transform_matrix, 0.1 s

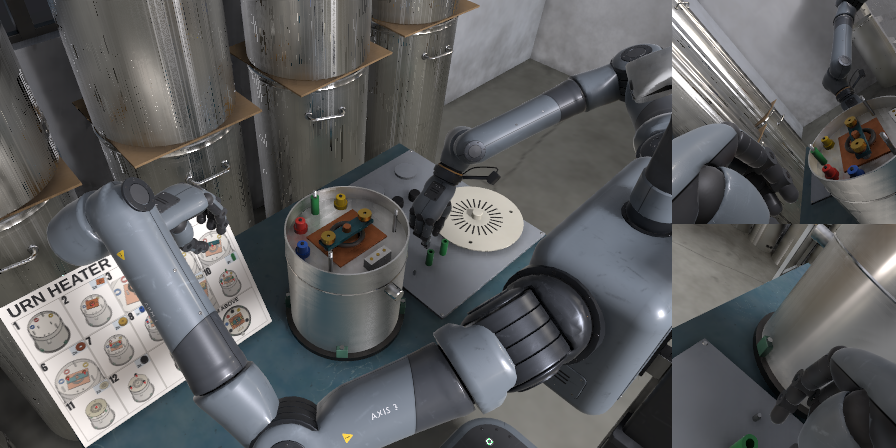R 451 -124 84, -1 0 -100, -7 100 0, 15, tips 17 24 124, 25 68 125, 6 44 75, -13 40 67. L 523 367 373, 10 -33 -94, -26 90 -35, 20, tips 17 -29 123, 25 -65 125, 6 -65 124, -14 -66 121. Base. Camera -51 624 991, 52 -48 -70, -67 -74 0
right matrix: -0.998 -0.067 -0.006 0.451 -0.067 0.998 -0.004 -0.124 0.007 -0.003 -1.000 0.084; gripper: 0.015; thumb: 0.017 0.024 0.124; index: 0.025 0.068 0.125; middle: 0.006 0.044 0.075; ring: -0.013 0.040 0.067
left matrix: -0.959 -0.264 0.099 0.523 -0.282 0.901 -0.331 0.367 -0.002 -0.345 -0.938 0.373; gripper: 0.020; thumb: 0.017 -0.029 0.123; index: 0.025 -0.065 0.125; middle: 0.006 -0.065 0.124; ring: -0.014 -0.066 0.121
base: 0.000 0.000 0.000

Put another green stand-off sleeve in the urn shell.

right matrix: -0.998 -0.065 -0.005 0.444 -0.065 0.998 -0.003 -0.121 0.005 -0.003 -1.000 0.063; middle: 0.006 0.043 0.075; ring: -0.013 0.040 0.066
left thumb: 0.017 -0.028 0.124; ring: -0.015 -0.065 0.121
